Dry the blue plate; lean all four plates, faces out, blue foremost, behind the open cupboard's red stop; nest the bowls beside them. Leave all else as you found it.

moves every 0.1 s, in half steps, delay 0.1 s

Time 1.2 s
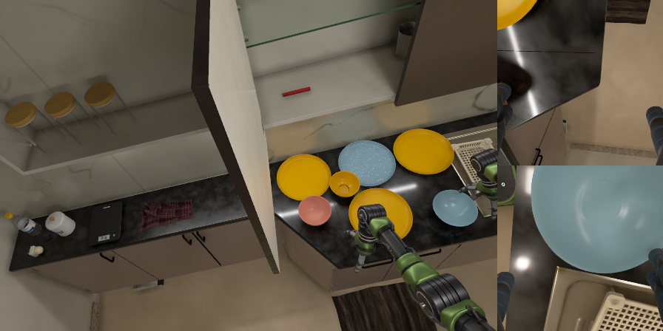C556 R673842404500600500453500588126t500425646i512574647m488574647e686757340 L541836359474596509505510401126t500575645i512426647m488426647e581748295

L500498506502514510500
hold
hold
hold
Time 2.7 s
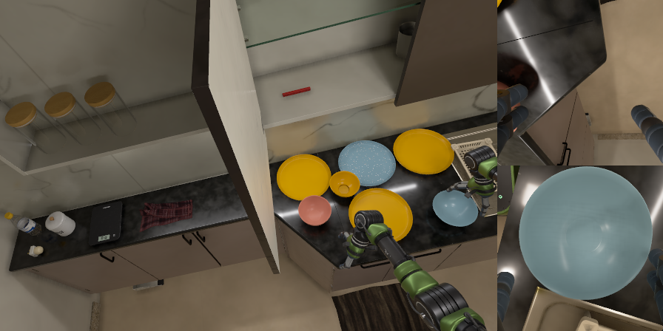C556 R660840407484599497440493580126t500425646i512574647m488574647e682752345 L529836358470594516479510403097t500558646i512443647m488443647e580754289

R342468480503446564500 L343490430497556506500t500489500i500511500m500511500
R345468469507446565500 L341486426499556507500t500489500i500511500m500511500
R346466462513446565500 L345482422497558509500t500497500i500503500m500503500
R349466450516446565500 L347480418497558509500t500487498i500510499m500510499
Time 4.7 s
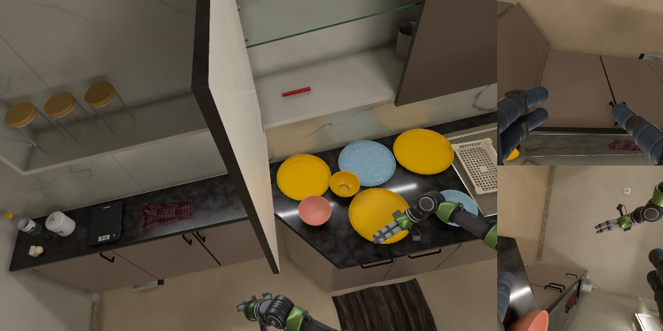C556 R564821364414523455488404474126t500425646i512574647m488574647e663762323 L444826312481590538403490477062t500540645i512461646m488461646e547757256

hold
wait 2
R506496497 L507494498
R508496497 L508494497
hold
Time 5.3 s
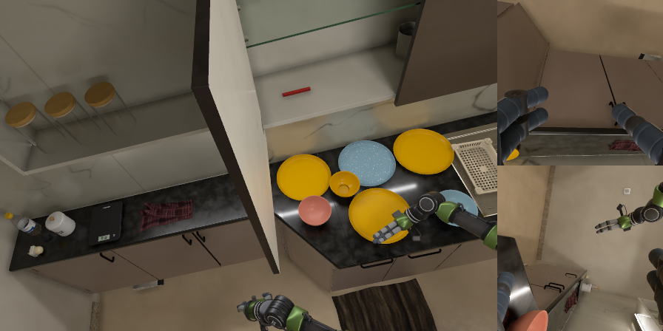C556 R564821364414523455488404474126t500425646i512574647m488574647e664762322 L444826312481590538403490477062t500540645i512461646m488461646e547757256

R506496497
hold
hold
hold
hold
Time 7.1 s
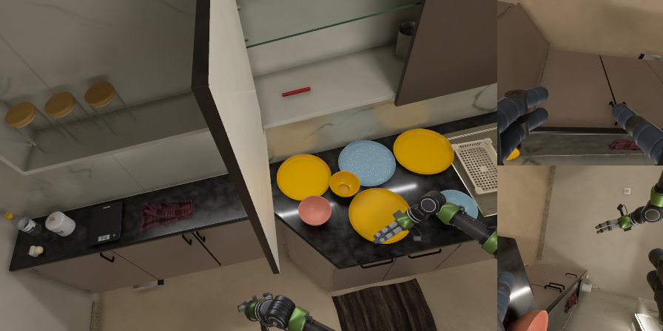C556 R564821364414523455488404473126t500425646i512574647m488574647e666775319 L445825312481590538403490477062t500540645i512461646m488461646e549769255

R503496500e500550500 Le497546503
Re499552501 Le497548503
Re499552501 L503494500e496550504
Re497552503 Le496550504
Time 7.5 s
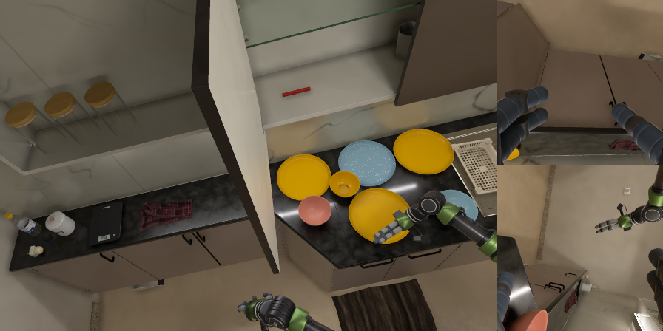C556 R564820364414523455488404473126t500425646i512574647m488574647e667784319 L445825312481590538403490476062t500540645i512461646m488461646e550777255

Re496552504 Le493548504
Re496552504 Le493548504
Re494550506 Le492548506
Re494550506 Le492546506
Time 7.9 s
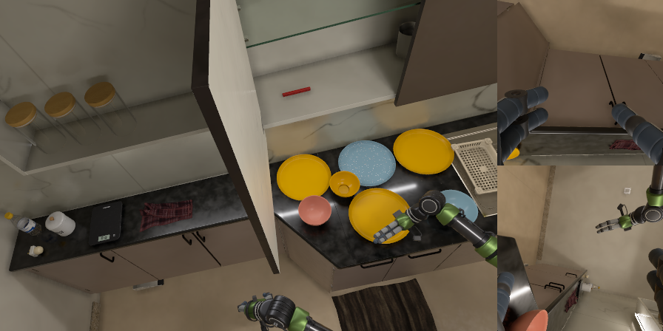C556 R564820364414523455488404473126t500425646i512574647m488574647e667793319 L445825312481590538403490476062t500540645i512461646m488461646e549785255

Re493548507 Le490544507
Re492548509 Le490544507
Re492548509 Le487544507
Re490548510 Le487544507
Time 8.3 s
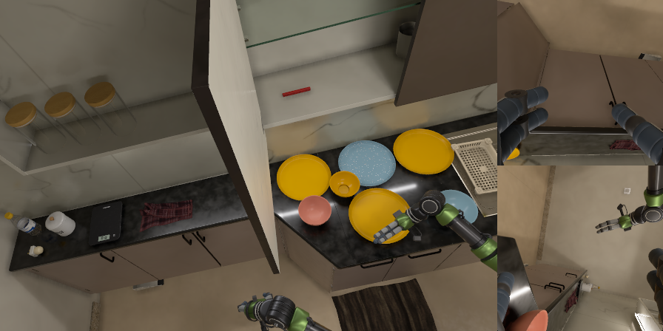C556 R564820364414523455488404474126t500425646i512574647m488574647e667801319 L445825312481590539403490476062t500540645i512461646m488461646e548793255

Re490546510 Le487542507
Re489544512 Le487540507
Re489544512 Le486540509
Re489544512 Le486540509
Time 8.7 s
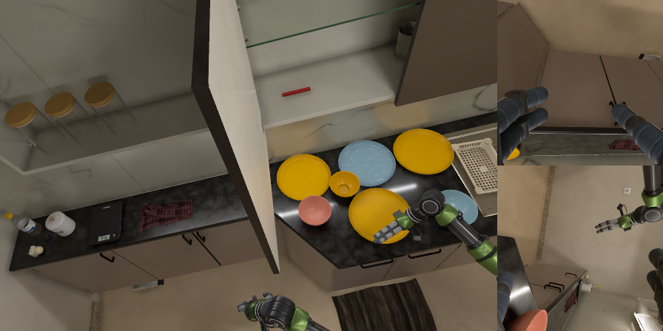C556 R564820364414523455488404473126t500425646i512574647m488574647e666809320 L445825312481590538403490477062t500540645i512461646m488461646e546801256

Re488544513 Le486540509
Re489542514 Le485538510
Re488542516 Le485536510
Re488540516 Le485536510
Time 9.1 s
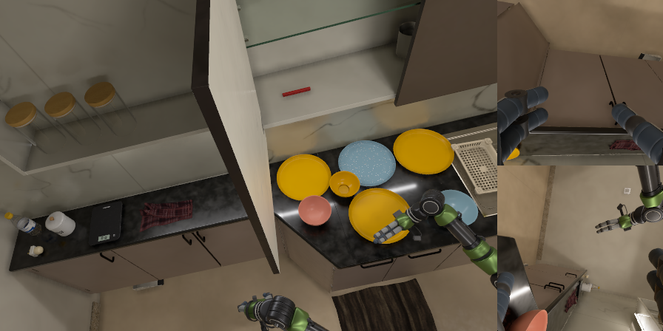C556 R564820364414523455488404473126t500425646i512574647m488574647e664817322 L445825312481590538403490477062t500540645i512461646m488461646e544807257

Re488540516 L503498497e485536510
Re488538516 Le485534510
Re488538516 Le485532510
R503500497e488536516 Le485532510
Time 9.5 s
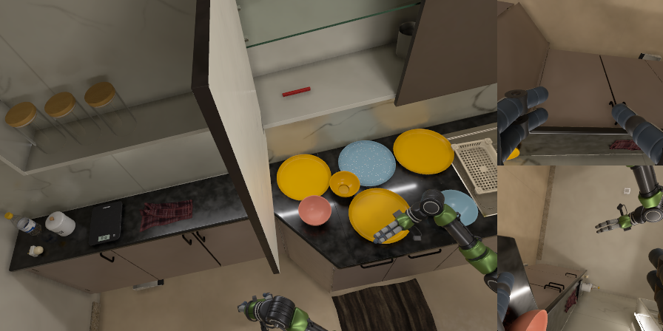C556 R564820364414523455488404473126t500425646i512574647m488574647e663824324 L445825312481590539403490477062t500540645i512461646m488461646e542814259

Re488534516 Le485530510
Re486528515 Le486524509
Re489524514 L503498500e489520509
Re490520513 Le490518507
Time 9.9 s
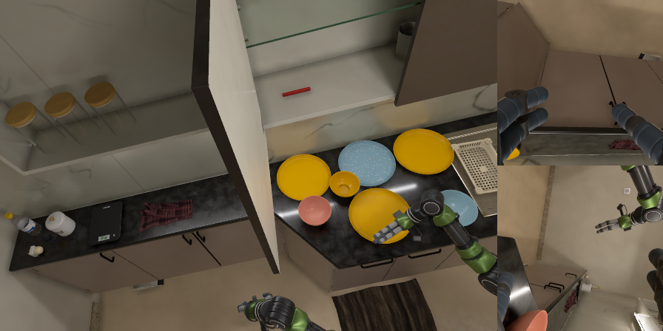C556 R564820364414523455488404474126t500425646i512574647m488574647e661830326 L445825312481590538403490477062t500540645i512461646m488461646e539819260

Re492516512 Le490516507
Re493514510 Le493514507
L504500498
Re494508506 Le496508504
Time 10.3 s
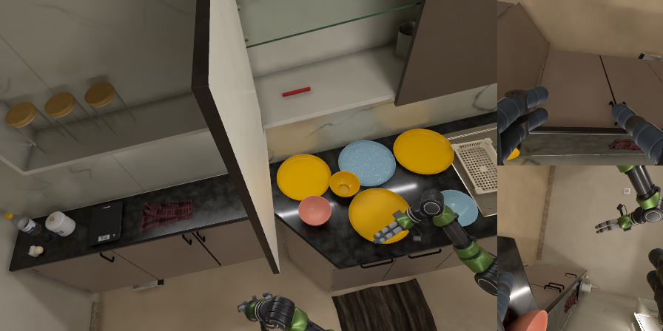C556 R564820364414523455488404474126t500425646i512574647m488574647e659833327 L445825312481590538403490477062t500540645i512461646m488461646e538822261

hold
R503500500e494506506 Le496506504
hold
hold
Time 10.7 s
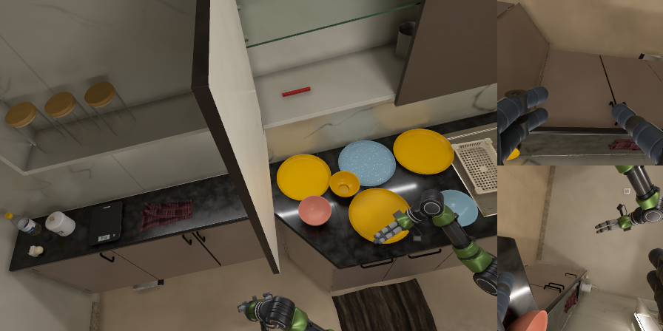C556 R564820364414523455488404473126t500425646i512574647m488574647e659835328 L445825312481590538403490477062t500540645i512461646m488461646e537823261

hold
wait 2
B501503499
B501508497
B502514494
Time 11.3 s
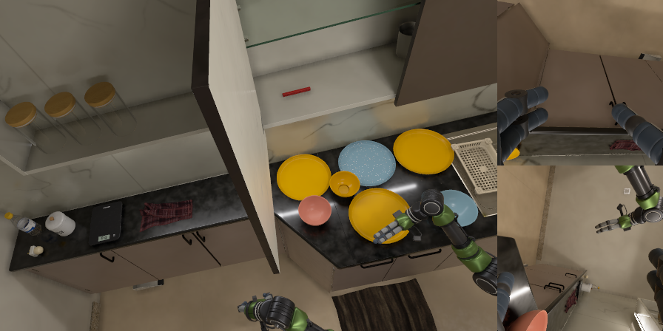C556 R564820364414523455488404474126t500425646i512574647m488574647e659835328 L445825312481590538403490477062t500540645i512461646m488461646e537823261

B503518492
B505523490
B505528488
B506533486
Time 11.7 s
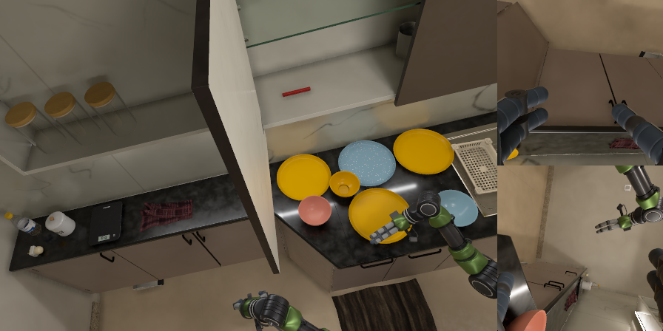C556 R561820364413523456488404474126t500425646i512574647m488574647e654835326 L441825314482590539403490478062t500540645i512461646m488461646e530823262

B507537484
B508541483
B509545481
B509549479
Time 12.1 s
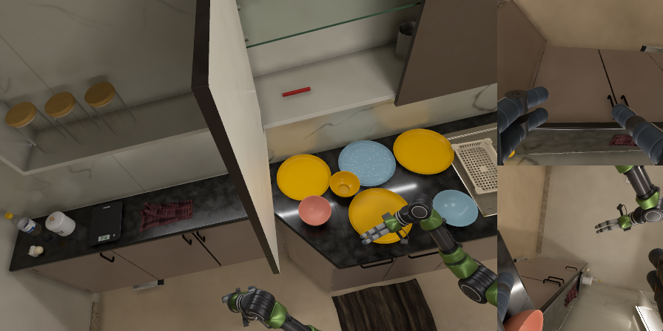C556 R552820364411523460487404474126t500425646i512574647m488574647e643835322 L430825319484590540402490483062t500540645i512461646m488461646e517823263

B510553477
B511556476
B512559475
B512561474
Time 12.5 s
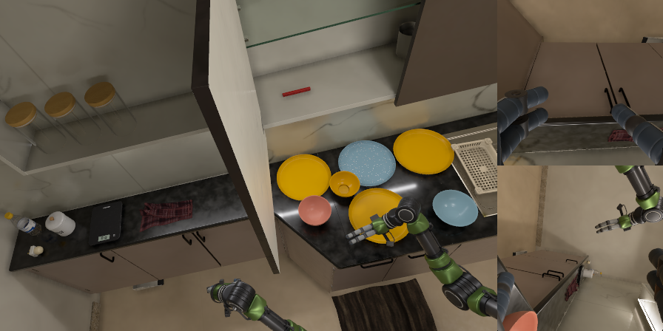C556 R540821364409523466485404475126t500425646i512574647m488574647e627835317 L416825328486590540401490489062t500540645i512461646m488461646e498823266

B512564473
B513566472
R503498497 B514568471
B514568470
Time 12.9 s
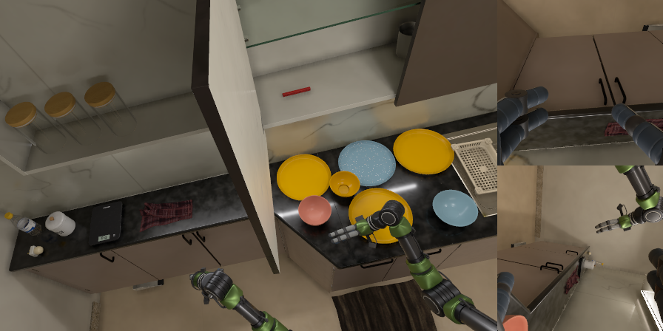C556 R525821366407523473483404476126t500425646i512574647m488574647e608835312 L398825339489590541401490496062t500540645i512461646m488461646e475823272

B514569470
B514570470
B514571470
B514570470
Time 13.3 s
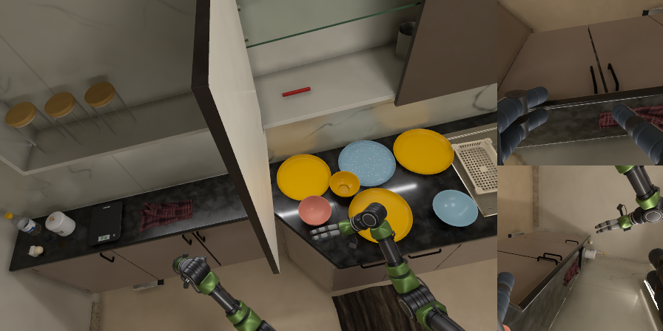C556 R506821370404523482481404478126t500425646i512574647m488574647e586835308 L377825356494590542401490506062t500540645i512461646m488461646e450823280

B514569470
B514569471
B513568471
B513566472
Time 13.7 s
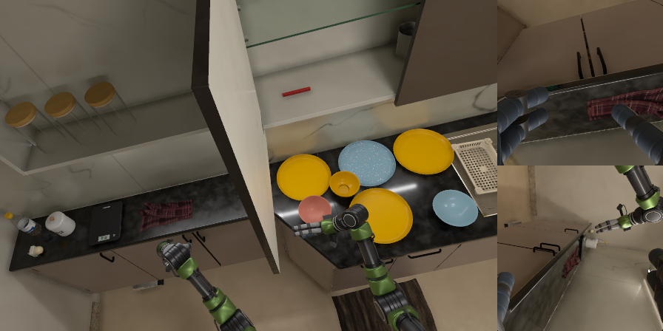C556 R492821374403523490479404480126t500425646i512574647m488574647e564835306 L362825370497590543401490514062t500540645i512461646m488461646e426823290

B513563472
B512561474
B511559475
B511556476
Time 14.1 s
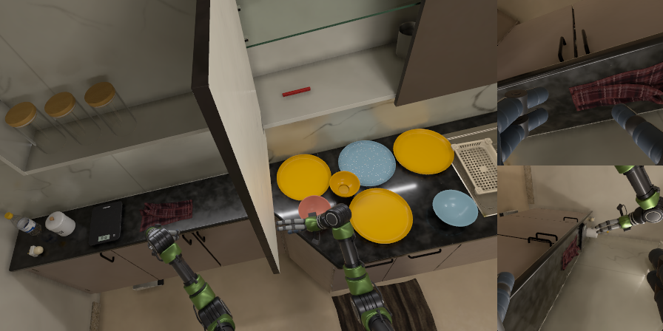C556 R475821381403523499477404482126t500425646i512574647m488574647e544835306 L346825389501590543403490523062t500540645i512461646m488461646e405823301

B510552477
B509549479
B509545481
B508541482
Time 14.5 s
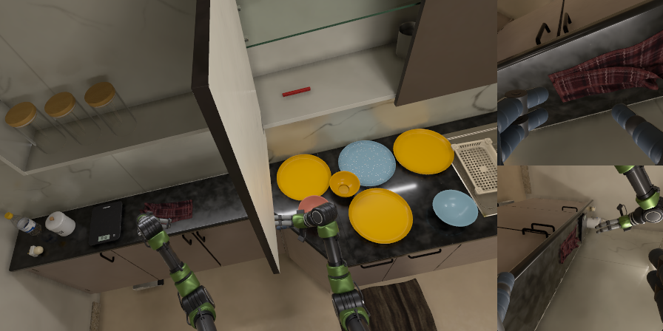C556 R464821386403523505476404483126t500425646i512574647m488574647e527835307 L335825403504590542405490529062t500540645i512461646m488461646e388823312

B507537484
B506533486
B505528488
B504523490
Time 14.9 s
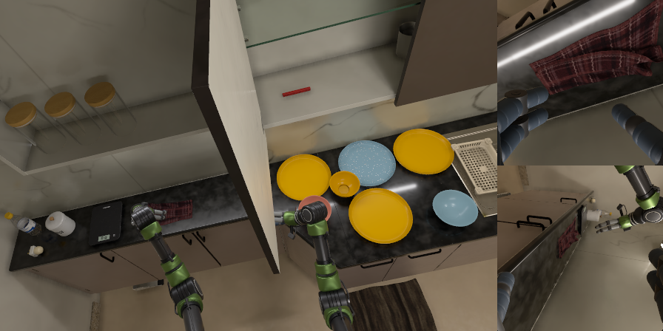C556 R456821391403523510475404484126t500425646i512574647m488574647e515835309 L328825414506590542406490534062t500540645i512461646m488461646e377823320

B503518493
B502513495
B501507497
hold
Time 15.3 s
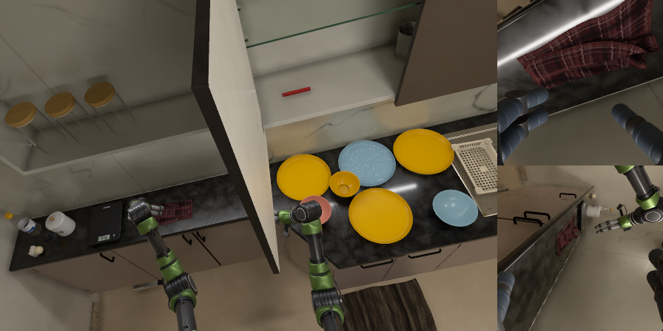C556 R452821393403523512475404485126t500425646i512574647m488574647e509835310 L324825419507590542407490536062t500540645i512461646m488461646e371823324

hold
hold
hold
hold
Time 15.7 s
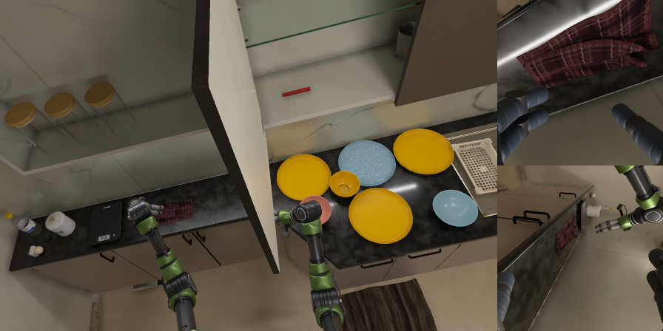C556 R452821393403523512475404485126t500425646i512574647m488574647e509835310 L325825419507590542407490536062t500540645i512461646m488461646e371823325

L500510503497500500500
L500522508494502500500
L498546520489504500500
L495568528484506499500
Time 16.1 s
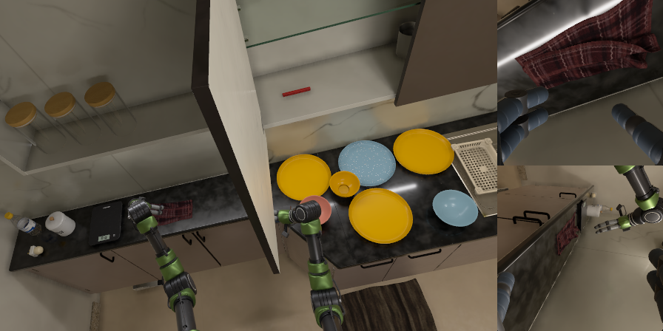C556 R451821393404523512475404485126t500425646i512574647m488574647e509835310 L324826420507591542407490536062t500540645i512461646m488461646e371823325

L491590538480508498500
L490604543477508498500
L491606538479508499500
L492600531482506499500
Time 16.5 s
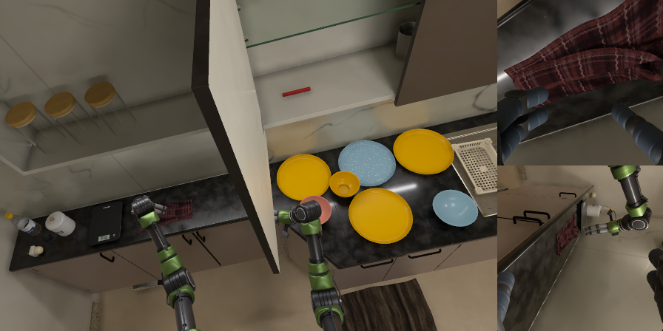C556 R451821393404523512475404485126t500425646i512574647m488574647e509835310 L323840426510595531409496541062t500540645i512461646m488461646e370818328

L496586518
L499574510494502500500
L500560503
L503548500
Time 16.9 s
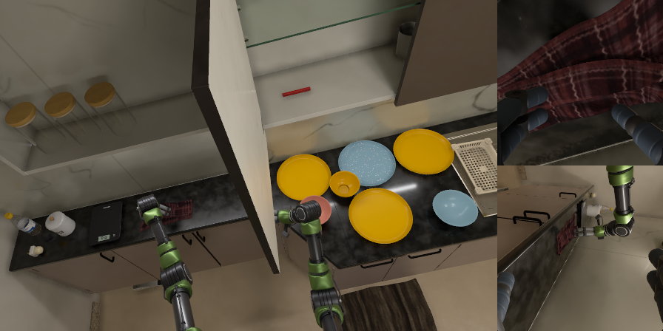C556 R451821394404523512475404485126t500425646i512574647m488574647e509835310 L321854430511597523410500543062t500540645i512461646m488461646e369812332

L501534499500500500500
L503524497
hold
hold
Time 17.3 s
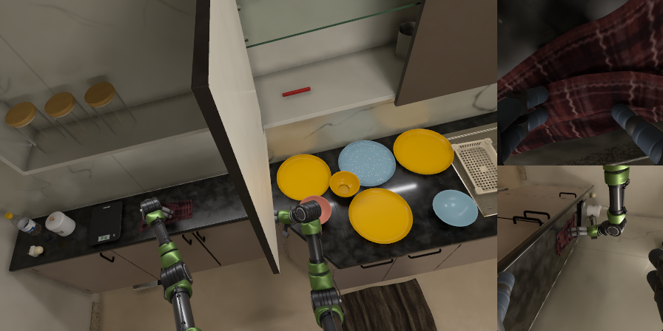C556 R451821393404523512475404485126t500425646i512574647m488574647e509835310 L321863430511597522410500544062t500540645i512461646m488461646e369812332

hold
Lt500496500i500504500m500504500
Lt500495500i500505500m500505500
Lt500495500
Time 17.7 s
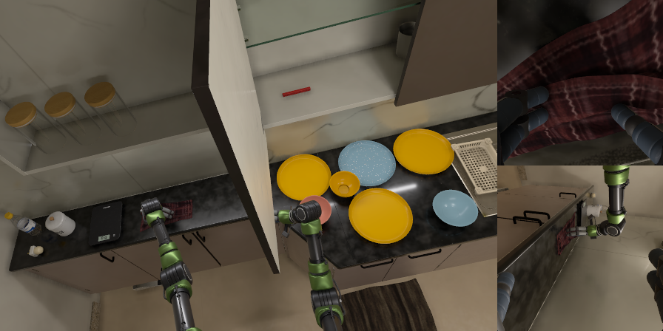C556 R452821393403523512475404485126t500425646i512574647m488574647e509835310 L321863430511597522410501544059t500539645i512462646m488462646e369812332

Lt500495500i500505500m500505500
Lt500495500i500505500m500505500
Lt500495500m500505500
Lt500495500i500504500m500505500
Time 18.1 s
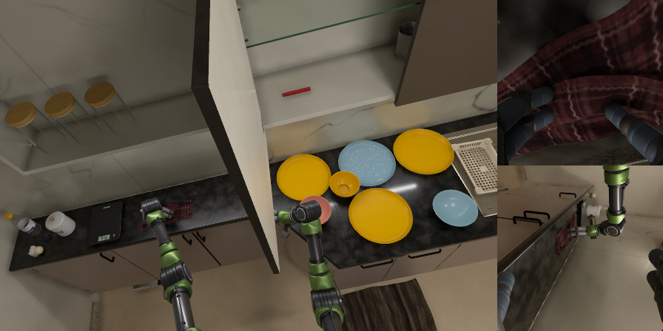C556 R452821393403523512475404485126t500425646i512574647m488574647e509835310 L321863430511597522410501544048t500533645i512466646m488468647e369811332

Lt500495500i500504500m500505500
Lt500495500i500504500m500505500
Lt500495500i500504501m500505500
Lt500495500i500504501m500505500
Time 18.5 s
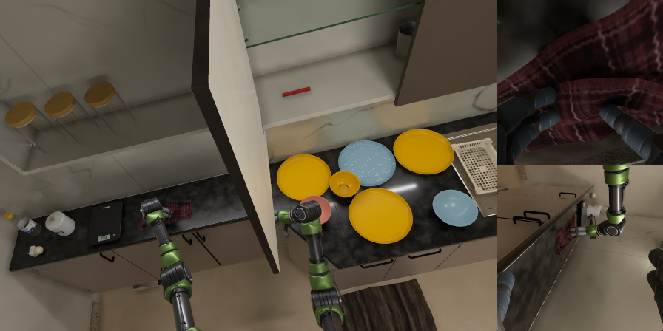C556 R451821393403523512475404485126t500425646i512574647m488574647e509835310 L321863430511597522410501544038t500527645i512470646m488474647e369811332

Lt500495500i500504500m500505500
Lt500495500i500505500m500505500
Lt500495500i500505500m500505500
Lt500495500m500505500
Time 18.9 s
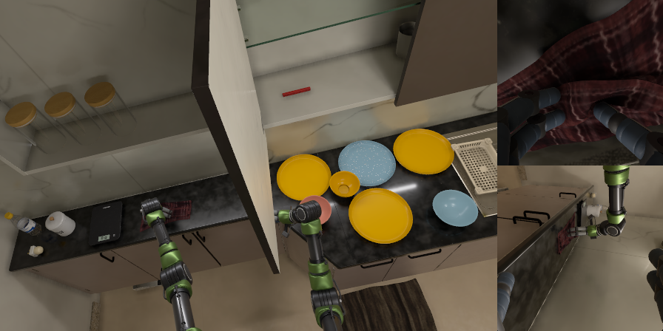C556 R452821393403523512475404485126t500425646i512574647m488574647e509835310 L321863430511597522410501544028t500521645i512473646m488479647e369811332

Lt500495500i500504500m500505500
Lt500495500i500504500m500505500
Lt500495500i500504500m500505500
Lt500495500i500504500m500505500
